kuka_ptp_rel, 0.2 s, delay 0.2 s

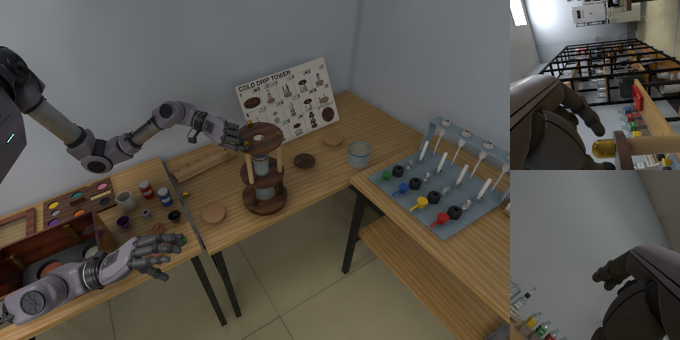R joints -35 12 138 146 8 -149, 399 -185 339, 87 -8 -49, 50 20 84, 96, tips 15 -12 123, 26 105 124, 5 106 125, -16 106 122, -40 102 103. L joints 9 7 111 52 -53 -98, 609 190 335, 89 -3 -46, -11 96 -27, 17, tips 16 -24 125, 22 -68 125, 5 -44 68, -12 -42 60, -28 -40 54. Torso joints 548. Base. Camera 593 -565 925, 4 73 -69, 99 -14 -10

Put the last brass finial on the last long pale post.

L: PTP_REL {A1 0.15, A2 0.13, A3 2.37, A4 -2.16, A5 -2.08, A6 4.11}
L: GRIP(21.9)
L: SET_thumb({thumb_x -0.3, thumb_y 3.9, thumb_z 0.0})
L: SET_index({index_x 0.7, index_y -4.8, index_z 0.8})
L: SET_ring({ring_x 0.1, ring_y 0.6, ring_z 1.4})
L: SET_little({little_x 0.3, little_y 1.0, little_z 1.5})
